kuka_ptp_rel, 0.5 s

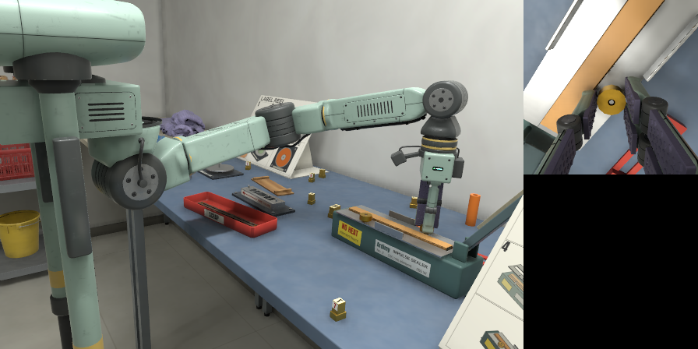R joints -6 101 80 75 82 102 163, 729 -317 947, 0 0 -100, 80 60 0, 26. Torso joints 618. Base. Camera 17 -745 1246, 55 79 -27, 82 -56 2

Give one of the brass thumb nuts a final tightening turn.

PTP_REL {A1 0.11, A2 0.97, A3 -0.47, A4 -0.66, A5 -0.70, A6 0.73, A7 -2.63}
GRIP(36.3)
